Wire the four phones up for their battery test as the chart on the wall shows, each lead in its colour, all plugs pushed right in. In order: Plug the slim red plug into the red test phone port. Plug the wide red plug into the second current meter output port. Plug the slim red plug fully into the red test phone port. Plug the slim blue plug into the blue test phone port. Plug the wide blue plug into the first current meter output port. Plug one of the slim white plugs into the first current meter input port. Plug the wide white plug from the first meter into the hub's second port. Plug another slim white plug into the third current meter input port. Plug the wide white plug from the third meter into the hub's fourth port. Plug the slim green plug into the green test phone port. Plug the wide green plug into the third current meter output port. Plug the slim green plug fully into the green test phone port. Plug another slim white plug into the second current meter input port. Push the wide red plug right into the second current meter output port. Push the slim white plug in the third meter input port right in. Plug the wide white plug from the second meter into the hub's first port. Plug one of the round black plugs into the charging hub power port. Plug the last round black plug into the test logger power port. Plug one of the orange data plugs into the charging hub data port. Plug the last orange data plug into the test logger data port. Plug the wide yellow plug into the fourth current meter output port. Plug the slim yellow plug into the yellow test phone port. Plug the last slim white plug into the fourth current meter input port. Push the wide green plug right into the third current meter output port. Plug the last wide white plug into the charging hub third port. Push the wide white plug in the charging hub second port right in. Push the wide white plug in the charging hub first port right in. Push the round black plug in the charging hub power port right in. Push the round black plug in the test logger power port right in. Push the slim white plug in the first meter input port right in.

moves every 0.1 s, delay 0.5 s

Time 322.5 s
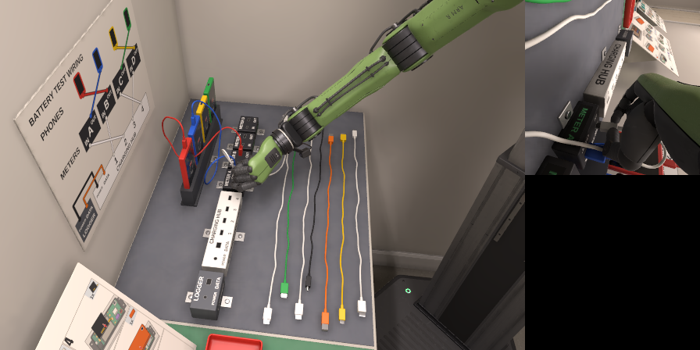C547 R479695434413548511484495401001t517534606i518557609m507545563r490543556e576623463

R500497501
R500497500500500500500
Rt501506497i501492496
R500498500499500500500t501504498i501494497
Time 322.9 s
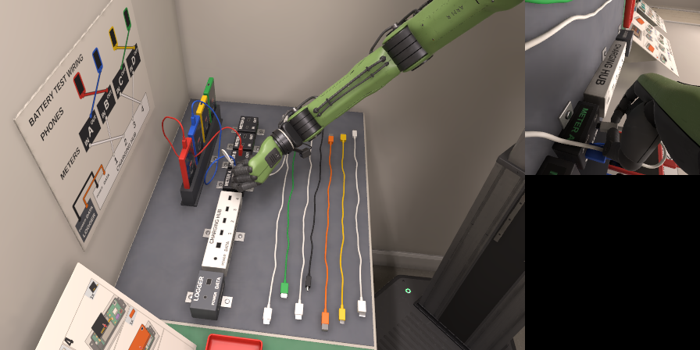C547 R479695434413548511484495401001t516534606i518557609m507545563r490543556e576623463

Rm500500501r500499501
hold
hold
hold
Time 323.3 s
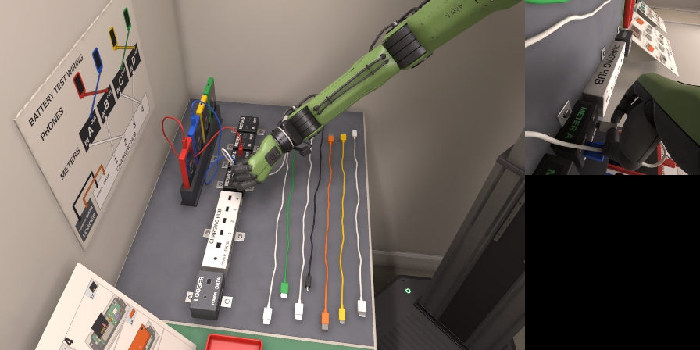C547 R479695434413549511485495401002t517534606i518557609m507545563r490543556e576622464

hold
R501500500
hold
hold
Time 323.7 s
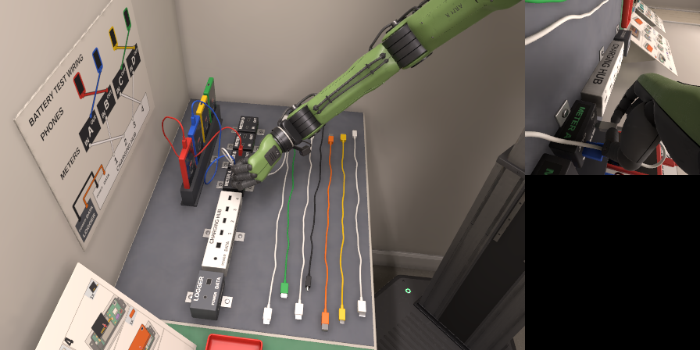C547 R479694434413549511485494401002t517534606i518557609m507545563r490542557e576622464

hold
R500499499498501498500
R501498498496502496500
R501499499497502497500
R500501499
R500502500
hold
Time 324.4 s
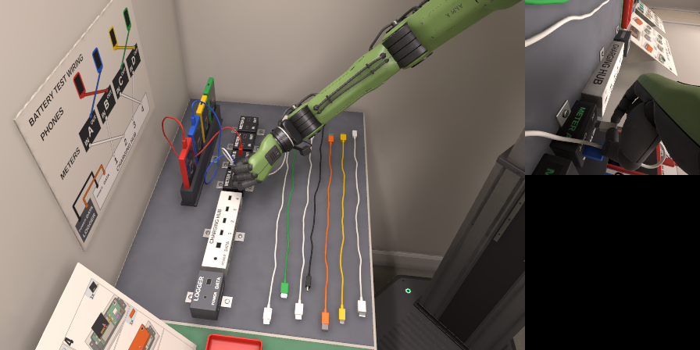C547 R479694434414549511485494401002t517534606i518557609m507545563r490542557e576622464

R499501499
hold
R501501500
R502500501
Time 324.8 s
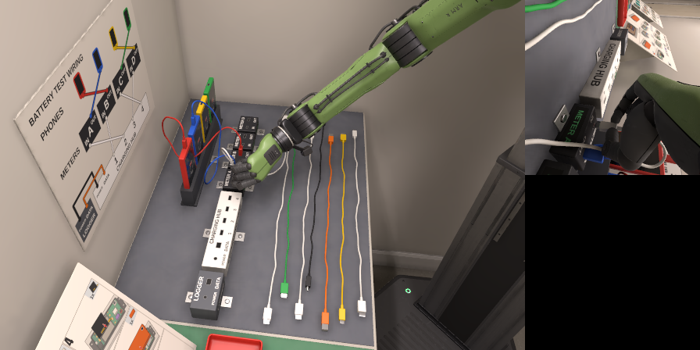C547 R479695433416552511482491402002t517534606i518557609m507545563r490542557e576622465

R501500501
R499500500
R499501499500501500500
R500502499
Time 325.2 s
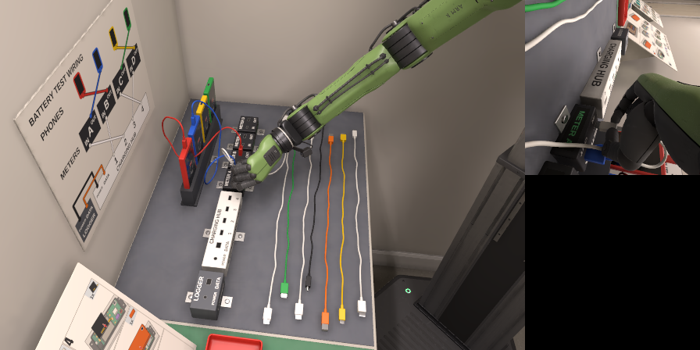C547 R479695433415552511482491402002t517534606i518557609m507545563r490542557e576622464

hold
Rt501505498
Rt501506497i501493496
Rt501507497i501492496
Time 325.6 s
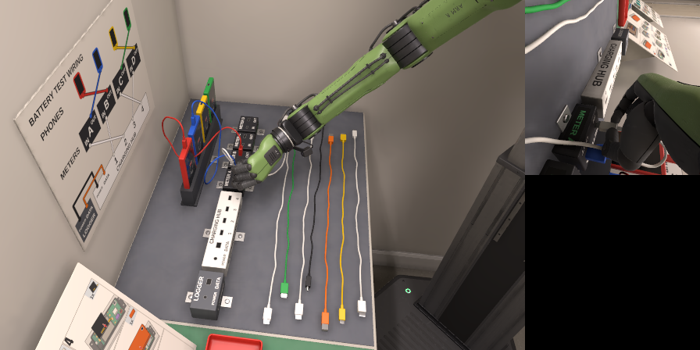C547 R479695434415552511482491402002t517534606i518557609m507545563r490542557e576622464

Rt502508496i502491495m500500499r500501499
R500500501t502509496i502490495
R500499501
R500498500
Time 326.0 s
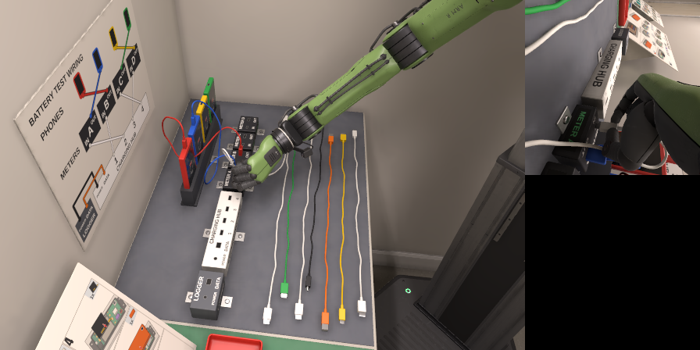C547 R479695433416552511481491402002t517534606i518557609m507545563r490542557e576622464

R499498500500500500500t501507497i501493496
Rt501505498i501495497
R498500500m500500501r500499501
R498500500500500501500
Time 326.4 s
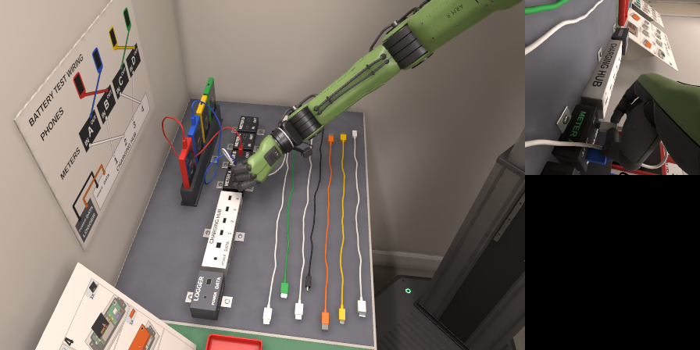C547 R479695433416553511481491402001t517534606i519557609m507545563r490543556e576622464

R499501500
R500502500
hold
Rt501506498i501494497
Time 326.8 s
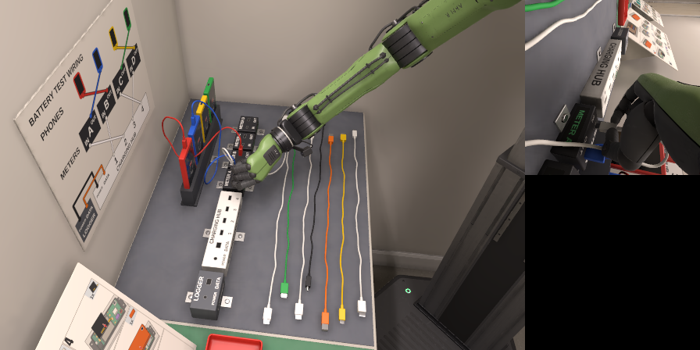C547 R479695434416553511481491402002t517534606i518557609m507545563r490543556e576622464

R501502500t501507497i501493496
Ri501492496
R500502501500500500500t502508496i502491495m500500499r500501499
R500502501t502509496
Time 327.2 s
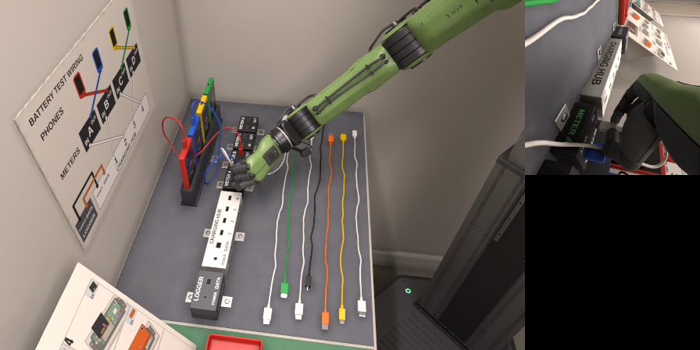C547 R479695434415552512481491402002t517534606i519557609m507545563r490542557e576622464

Rt502510495i502490494
hold
hold
hold
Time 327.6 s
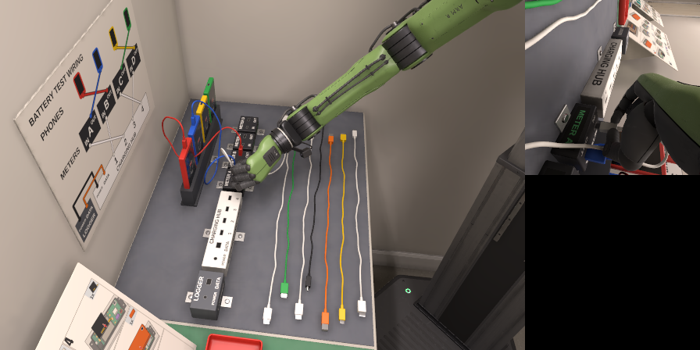C547 R479695433415552512481491402002t516534606i518557609m507545563r490542557e576622463

R500500500
R500499500
hold
Rt503508497i502491495
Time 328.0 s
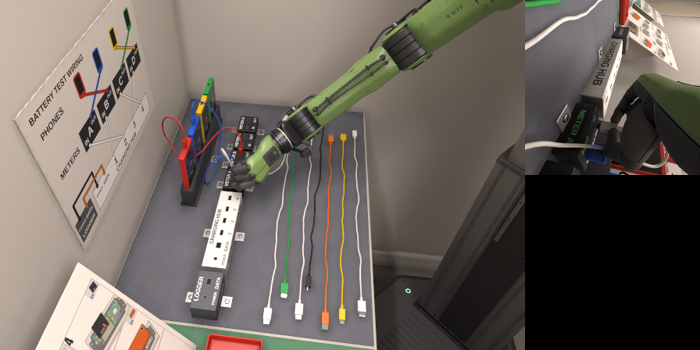C547 R479695433415552512481492402001t516534606i518557609m507545563r490543556e576623463

R501500500t502506498i501493497
Rt502505498i501494497
R501501501m500500501r500499501
R501501501500500499500
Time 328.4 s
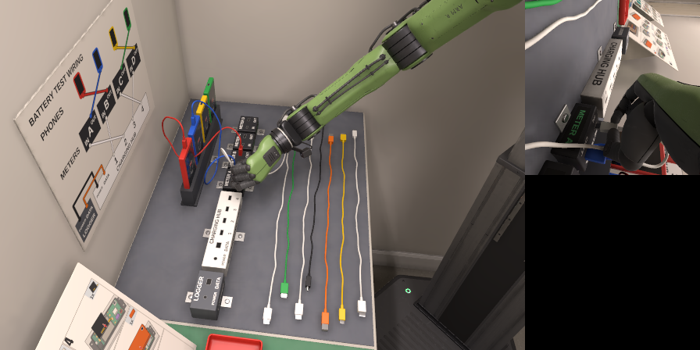C547 R479695433415552512481492402001t516534606i518557609m507545563r490543556e576622464

hold
R500501500500500500500t502506497i502493496
R499501500t501505498i501494497
R500502500
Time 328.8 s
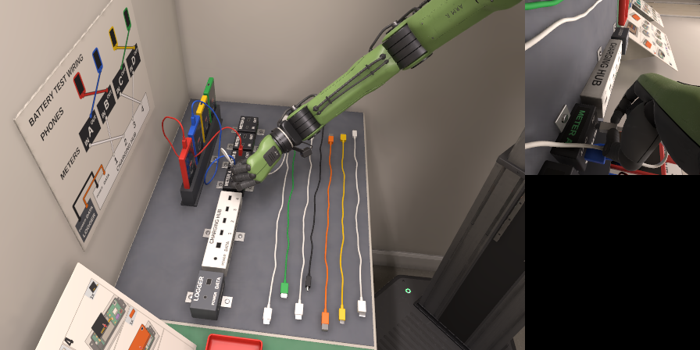C547 R479695433415552511482492402002t516534606i518557609m507545563r490543556e576622464

Rt501506497i501493496
R500502500t502507497i502492496
Rt502508497i502491495m500500499r500501499
R500502501t502509496
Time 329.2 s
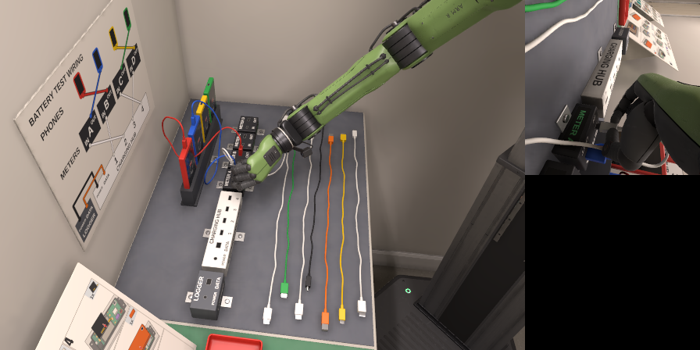C547 R479695434416552512481492402002t517534606i519557609m507545563r490542557e576622464

R500502501500500500500t502510496i501490494
hold
hold
Rt503512494i503488492
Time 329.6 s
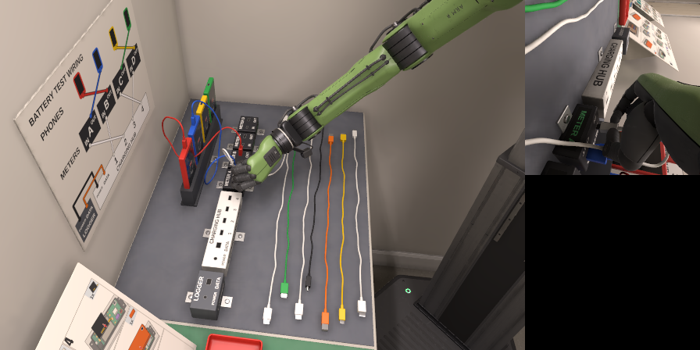C547 R479696433415552512481492402001t516534606i519557609m507545563r490542557e576623463

Rt504518490i504482488m500500501r500499501
R499502501t504521487i505480485
R499502501500500501500i505479485
R500503501
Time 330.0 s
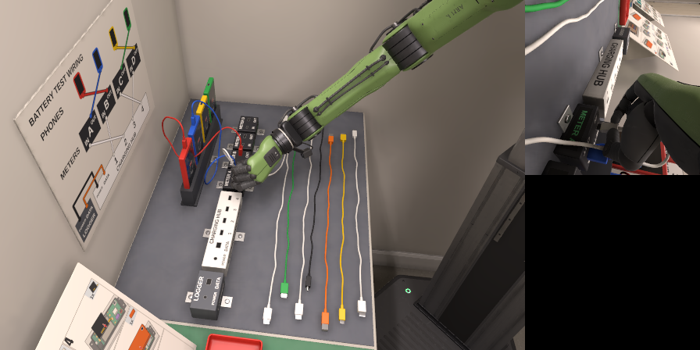C547 R479696434415552512481492402001t516534606i518557609m507545563r490543556e576623463

R501503502500500500500m500501499r500501499
R500503502
R499504503
hold
R499504502500500500500
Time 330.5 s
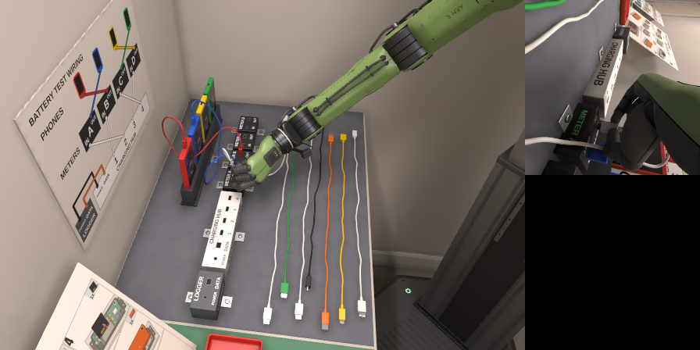C547 R479696434415551512481492402001t516534606i518557609m507545563r490543556e576623463

R500504502
hold
R501505502
hold
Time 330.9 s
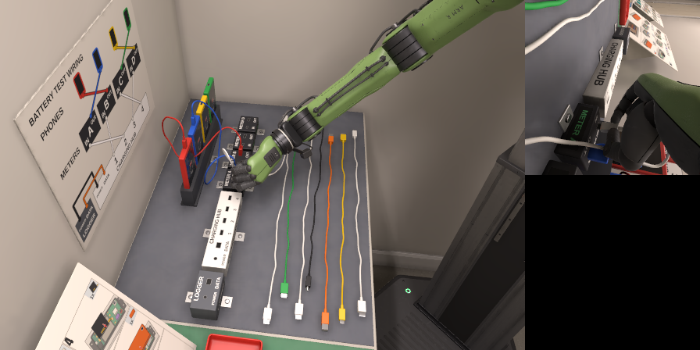C547 R479696434415551512481491402002t516535606i518557609m507546563r490543556e576623463

R501505503
hold
hold
hold
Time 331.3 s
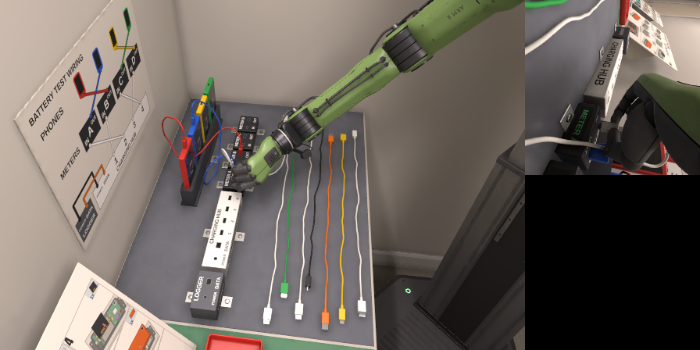C547 R479696434415551511482491402002t515535606i518557609m507546562r490543556e576623462

R501505503
hold
hold
R502506503
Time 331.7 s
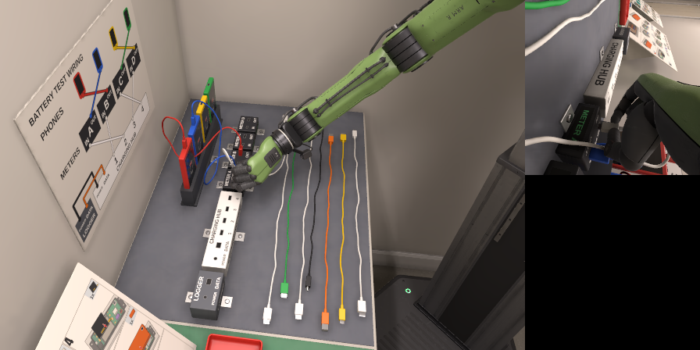C547 R479696434414551511482491402001t515535606i518557609m507546562r490543556e576623462

R502506504
R502507505
R501507506
R500507505501501500500
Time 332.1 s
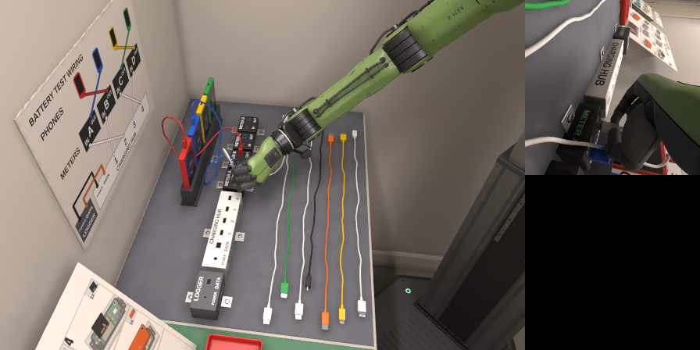C547 R479696434414550511482491402001t515535606i518558610m507546562r490543556e576623462

hold
R501507505
R502507504
hold
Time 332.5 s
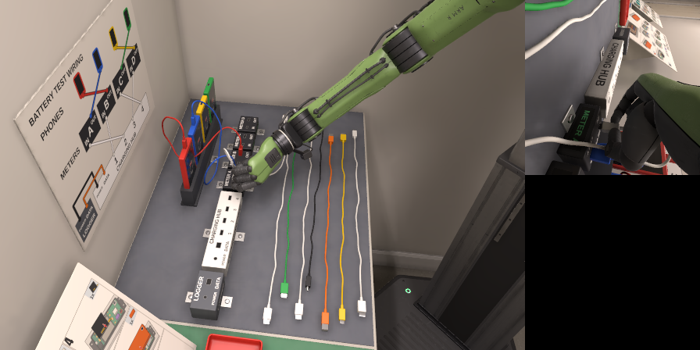C547 R479696434414550511482491402001t514535606i518558610m507546562r490543556e576623462

hold
hold
hold
hold
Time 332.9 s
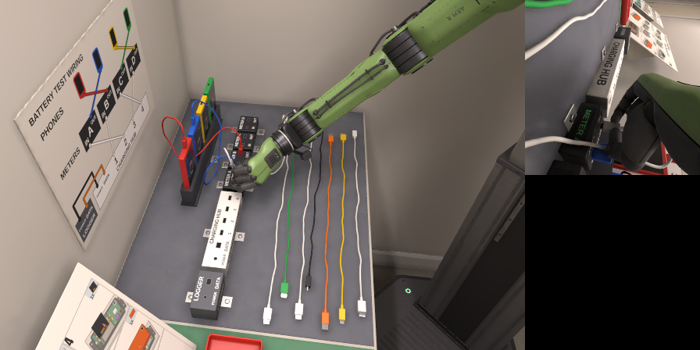C547 R479697434414550512482491402001t513536605i518558610m507546562r490543556e575624461

hold
hold
hold
hold
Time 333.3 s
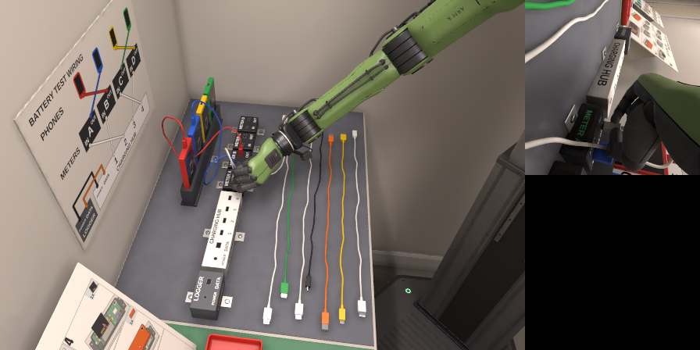C547 R479697434414550512482491402001t513536605i518558610m507546562r490543556e576624461

hold
hold
R499501501500500500500
hold
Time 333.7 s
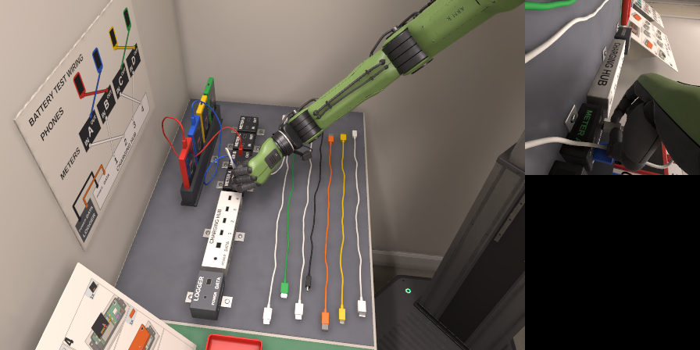C547 R479697434414550512482491402000t513536605i518558610m507546562r490543556e576624461

hold
hold
hold
R499501500
hold
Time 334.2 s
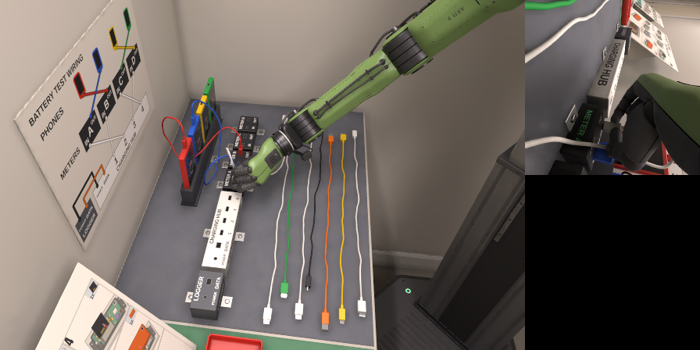C547 R479697434414550512482492402000t513536605i518558610m507546562r490543556e576624461

hold
hold
R501503503500502497500
R502504504499504494500t505513494i503486490m500499504r500498503
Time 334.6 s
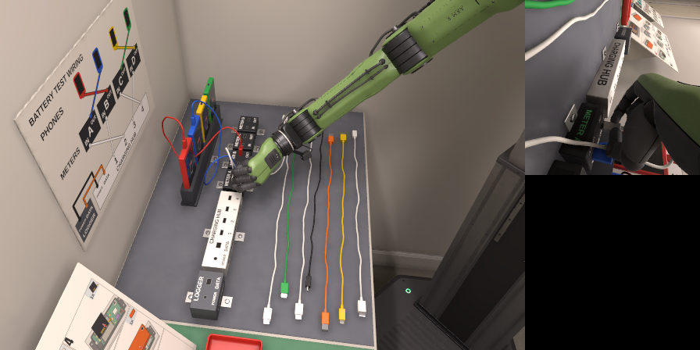C547 R479697434414550512482492402001t514536605i518558610m507546562r490543556e576624461

R502504505499504494500t505502499i501497495m500499506r500497506
R502502504t504496501i500504498m500499508r500498506
R500498502t504495502i499505499m500500506r500498507
R498492498500499499500t503495502i499504500m500500502r500500506
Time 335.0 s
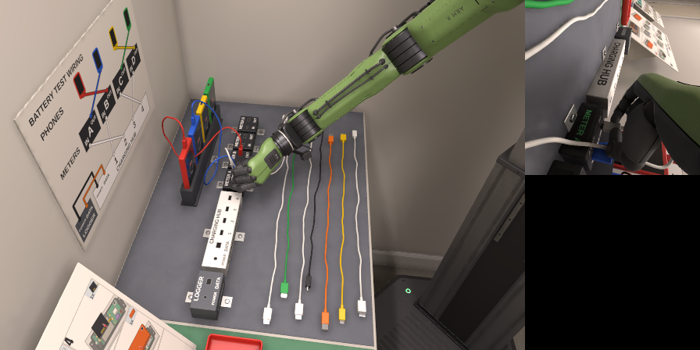C547 R479697434414550512482492402001t513536605i518557610m507546562r490543556e576624461

R496488497t502496501m500500502r500500504
R494488497500500500500i500500499m500500502
R496492498t499499500i500499500
R498497500m499500502
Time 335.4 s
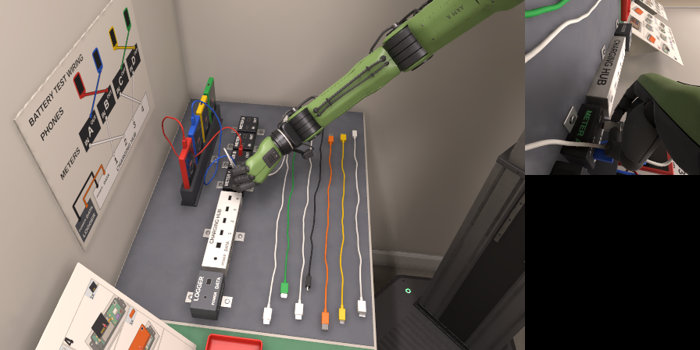C547 R479697434418555515477492403001t516536605i518559608m507544568r490541561e576623463

hold
Rt498500500
hold
Rt499500501m500500501
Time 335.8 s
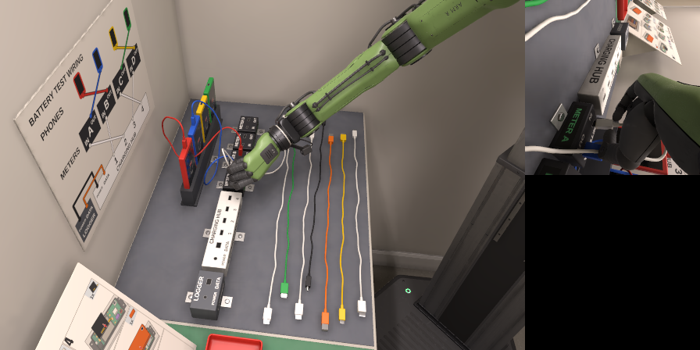C547 R478694434419556515477492403008t520530607i518563608m507544572r490540566e576621466

hold
hold
Rt499500500
R500499498
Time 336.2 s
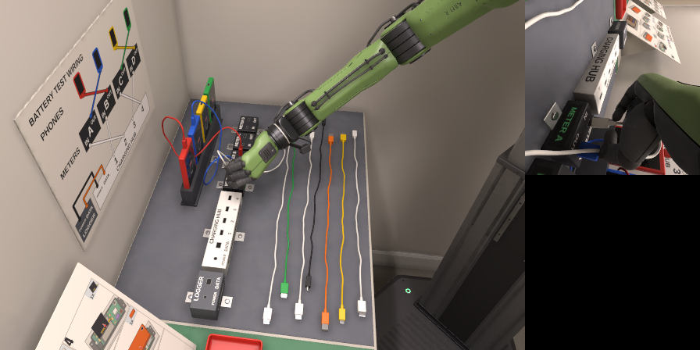C547 R477693434419556515477492403007t518531606i518562608m506544574r490540566e575621466

R500498496
R500498496
Rt500501500
Rt501501500
hold
Rt501504500i501496500
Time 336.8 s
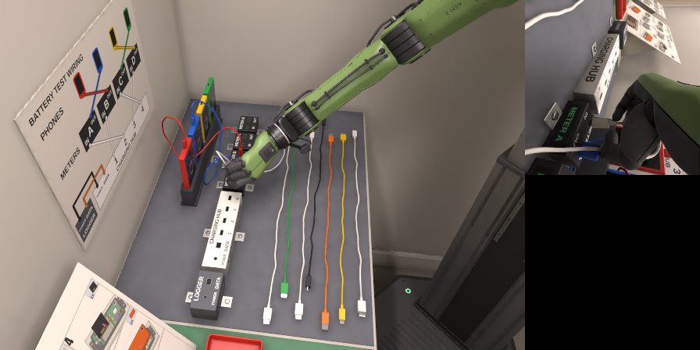C547 R477693434419556515477492403007t517531607i518562608m506544574r490540566e575621466

Ri500495500
Rt500504500i501495500
Ri501495500
Ri501495500
Rt500497499i500497499
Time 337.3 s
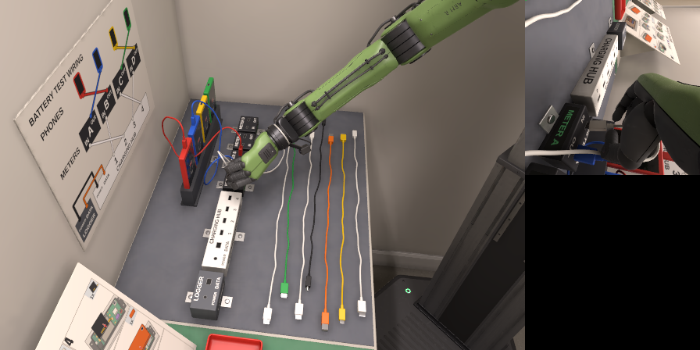C547 R477692433419556515477492403006t517532607i518562608m506544574r490540566e576621466

Rt501503497i501495497m500500499r500500499
Rt501508495i501492495m500500497r500500497
Rt500502500i500497500m500499500r500499500
Ri500499500m500500501r500500501
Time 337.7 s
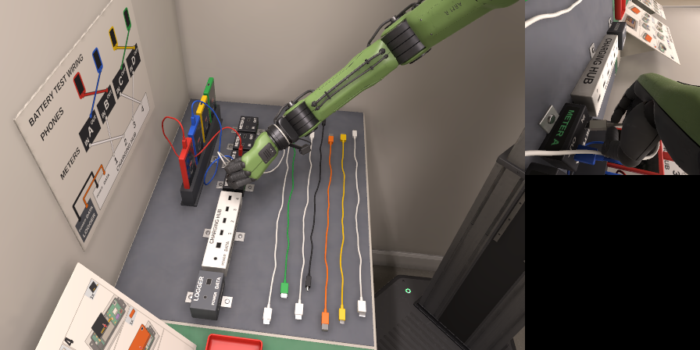C547 R477692433419556515477492403000t518536607i519558608m506544574r490540566e576621466

Rt500505497i501494497m500500499r500500499
Rt501511494i502489493m500500497r500500497
Rt501512493i502488493r500500497
Rm500500497r500500497
